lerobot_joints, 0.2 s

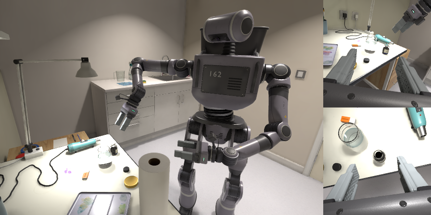R joints 40 94 -67 123 -140 57 87, 380 -490 165, 45 -31 -84, -59 -81 -2, 70. L joints 35 6 -58 65 -47 38 -103, 455 -138 158, 11 -99 -1, -99 -11 0, 71. Torso joints 389. Camera 1073 12 566, -88 -34 -33, -37 93 3
{"right_j1.pos": 39.7, "right_j2.pos": 93.7, "right_j3.pos": -67.1, "right_j4.pos": 122.7, "right_j5.pos": -139.8, "right_j6.pos": 57.0, "right_j7.pos": 86.8, "right_grip.pos": 74, "left_j1.pos": 34.7, "left_j2.pos": 6.1, "left_j3.pos": -58.0, "left_j4.pos": 64.7, "left_j5.pos": -47.5, "left_j6.pos": 37.7, "left_j7.pos": -102.8, "left_grip.pos": 75, "t1.pos": 388.8}

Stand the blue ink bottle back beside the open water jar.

{"done": true}
